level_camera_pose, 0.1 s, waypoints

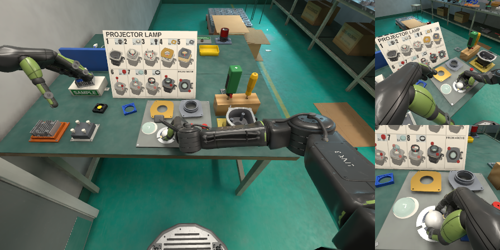R -80 534 393, -54 82 17, 29 0 96, 23, tips 15 19 124, 15 71 125, 6 44 72, -10 40 65, -21 39 58. L -297 266 337, 54 82 -21, -35 -1 -94, 96, tips 15 12 123, 21 -106 124, 4 -106 125, -13 -107 122, -28 -104 102. Base. Head -1 51. Camera 553, 0 78 63, 100 0 0
R480633348446582517529500596023t500500500i500500500m500500500r500500500l500500500 L426566334554582479465499406096t500500500i500500500m500500500r500500500l500500500 B500500500 E500500

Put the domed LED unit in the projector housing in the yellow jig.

R480634348446582517529500596008t501510498i501490498m500500497r500500497l501500497 L426567334553582480465499406096 B500500499 E498499
